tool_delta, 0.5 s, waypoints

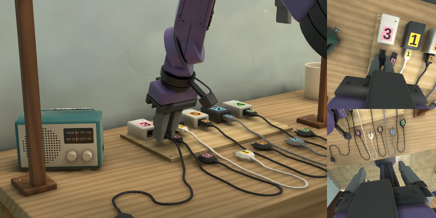R 253 101 991, 0 100 0, 83 0 55, 94. L -4 357 1094, -20 94 28, 81 0 59, 17. Camera 393, 0 27 96, 100 1 0

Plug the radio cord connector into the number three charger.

R500500500 L506501510499500502483
